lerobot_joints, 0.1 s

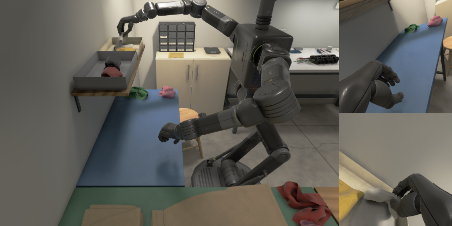R joints 120 41 -122 68 82 -32 38, 709 -320 1233, 42 1 -91, 91 1 42, 1, tips 16 42 122, 21 59 125, 4 58 125, -13 53 122, -28 55 110. L joints 94 72 -130 101 -27 20 110, 414 285 902, 0 -28 -96, -71 67 -20, 22, tips 15 -28 125, 21 -65 125, 4 -66 126, -13 -66 122, -28 -68 109. Torso joints 369. Base. Camera 430 1033 1538, -1 -84 -55, -100 1 0
{"right_j1.pos": 120.0, "right_j2.pos": 41.0, "right_j3.pos": -122.5, "right_j4.pos": 67.7, "right_j5.pos": 81.9, "right_j6.pos": -31.9, "right_j7.pos": 38.1, "right_grip.pos": 1, "right_thumb_x.pos": 16.0, "right_thumb_y.pos": 42.3, "right_thumb_z.pos": 122.4, "right_index_x.pos": 21.1, "right_index_y.pos": 58.9, "right_index_z.pos": 125.3, "right_middle_x.pos": 4.1, "right_middle_y.pos": 57.8, "right_middle_z.pos": 125.2, "right_ring_x.pos": -12.7, "right_ring_y.pos": 53.4, "right_ring_z.pos": 121.8, "right_little_x.pos": -28.0, "right_little_y.pos": 54.9, "right_little_z.pos": 109.5, "left_j1.pos": 93.8, "left_j2.pos": 71.8, "left_j3.pos": -129.8, "left_j4.pos": 101.2, "left_j5.pos": -27.0, "left_j6.pos": 19.7, "left_j7.pos": 110.0, "left_grip.pos": 23, "left_thumb_x.pos": 15.0, "left_thumb_y.pos": -28.2, "left_thumb_z.pos": 124.5, "left_index_x.pos": 21.0, "left_index_y.pos": -65.2, "left_index_z.pos": 125.3, "left_middle_x.pos": 3.7, "left_middle_y.pos": -65.8, "left_middle_z.pos": 125.5, "left_ring_x.pos": -12.8, "left_ring_y.pos": -66.0, "left_ring_z.pos": 121.5, "left_little_x.pos": -28.0, "left_little_y.pos": -68.0, "left_little_z.pos": 109.1, "t1.pos": 369.2, "forward.pos": 0.0, "left.pos": 0.0, "turn_left.pos": 0.0}

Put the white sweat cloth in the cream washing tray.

{"right_j1.pos": 120.0, "right_j2.pos": 43.9, "right_j3.pos": -122.9, "right_j4.pos": 73.3, "right_j5.pos": 75.5, "right_j6.pos": -31.4, "right_j7.pos": 44.3, "right_grip.pos": 0, "right_thumb_x.pos": 16.1, "right_thumb_y.pos": 50.3, "right_thumb_z.pos": 119.4, "right_index_x.pos": 20.6, "right_index_y.pos": 51.0, "right_index_z.pos": 122.4, "right_middle_x.pos": 4.2, "right_middle_y.pos": 55.0, "right_middle_z.pos": 124.0, "right_ring_x.pos": -12.7, "right_ring_y.pos": 53.3, "right_ring_z.pos": 121.8, "right_little_x.pos": -27.9, "right_little_y.pos": 54.8, "right_little_z.pos": 109.5, "left_j1.pos": 93.9, "left_j2.pos": 71.8, "left_j3.pos": -129.8, "left_j4.pos": 101.2, "left_j5.pos": -27.1, "left_j6.pos": 19.7, "left_j7.pos": 110.1, "left_grip.pos": 23, "left_thumb_x.pos": 15.2, "left_thumb_y.pos": -28.9, "left_thumb_z.pos": 124.7, "left_index_x.pos": 21.0, "left_index_y.pos": -65.3, "left_index_z.pos": 125.3, "left_middle_x.pos": 3.7, "left_middle_y.pos": -65.9, "left_middle_z.pos": 125.5, "left_ring_x.pos": -12.7, "left_ring_y.pos": -66.1, "left_ring_z.pos": 121.5, "left_little_x.pos": -27.9, "left_little_y.pos": -68.1, "left_little_z.pos": 109.1, "t1.pos": 368.8, "forward.pos": 0.1, "left.pos": 0.0, "turn_left.pos": 0.0}
